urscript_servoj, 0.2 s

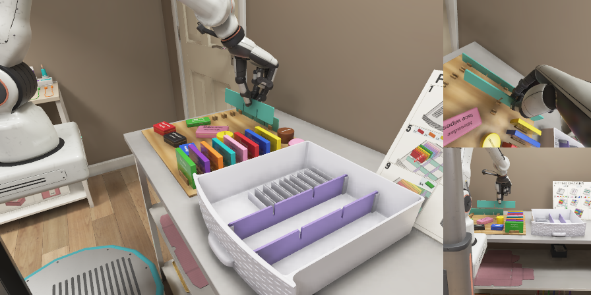R joints 17 19 103 15 30 -42, 682 -125 140, -4 1 -100, 100 0 -4, 0, tips 21 57 176, 33 76 178, 9 77 177, -14 59 80, -31 59 73. Torso joints 482. Base. Camera 214 -832 406, 40 80 -45, 88 -47 -5
servoj([0.2903, 0.3330, 1.8015, 0.2633, 0.5293, -0.7341])
rq_move(255)
set_thumb([0.021, 0.057, 0.176])
set_index([0.033, 0.076, 0.178])
set_middle([0.009, 0.077, 0.177])
set_ring([-0.014, 0.059, 0.080])
set_little([-0.031, 0.059, 0.073])
set_torso([0.482])
set_base([0.000, 0.000, 0.0000])

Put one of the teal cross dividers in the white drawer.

servoj([0.3922, 0.3483, 1.7732, 0.3236, 0.5872, -0.8983])
set_thumb([0.024, 0.080, 0.168])
set_index([0.031, 0.065, 0.174])
set_middle([0.008, 0.068, 0.173])
set_ring([-0.015, 0.060, 0.080])
set_little([-0.031, 0.059, 0.072])
set_base([0.000, 0.000, -0.0001])
